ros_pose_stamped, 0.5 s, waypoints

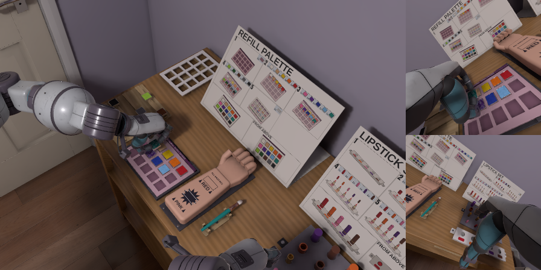R 626 -298 181, 0 0 -100, 100 0 0, 119, tips 21 -14 152, 30 130 154, 6 130 155. L 682 197 40, 9 6 -99, -99 -8 -9, 11, tips 24 -35 133, 27 -78 135, 9 -55 81. Camera 402 -493 1083, 33 49 -81, 83 -55 0
right_pose: {position: {x: 0.6257, y: -0.2984, z: 0.1810}, orientation: {x: 0.707, y: 0.707, z: -0.001, w: 0.001}}
right_gripper: {position: 0.1190}
right_thumb: {thumb_x: 0.0213, thumb_y: -0.0135, thumb_z: 0.1519}
right_index: {index_x: 0.0300, index_y: 0.1295, index_z: 0.1536}
right_middle: {middle_x: 0.0057, middle_y: 0.1302, middle_z: 0.1545}
left_pose: {position: {x: 0.6824, y: 0.1969, z: 0.0400}, orientation: {x: -0.736, y: 0.675, z: -0.012, w: 0.052}}
left_gripper: {position: 0.0108}
left_thumb: {thumb_x: 0.0244, thumb_y: -0.0354, thumb_z: 0.1333}
left_index: {index_x: 0.0267, index_y: -0.0779, index_z: 0.1354}
left_middle: {middle_x: 0.0087, middle_y: -0.0553, middle_z: 0.0811}

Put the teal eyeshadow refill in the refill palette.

right_pose: {position: {x: 0.6259, y: -0.2986, z: 0.1814}, orientation: {x: 0.707, y: 0.707, z: 0.000, w: 0.000}}
left_pose: {position: {x: 0.6727, y: 0.0912, z: 0.0298}, orientation: {x: -0.735, y: 0.674, z: -0.014, w: 0.074}}
left_gripper: {position: 0.0000}
left_thumb: {thumb_x: 0.0240, thumb_y: -0.0391, thumb_z: 0.1321}
left_index: {index_x: 0.0263, index_y: -0.0750, index_z: 0.1340}
left_middle: {middle_x: 0.0087, middle_y: -0.0553, middle_z: 0.0810}
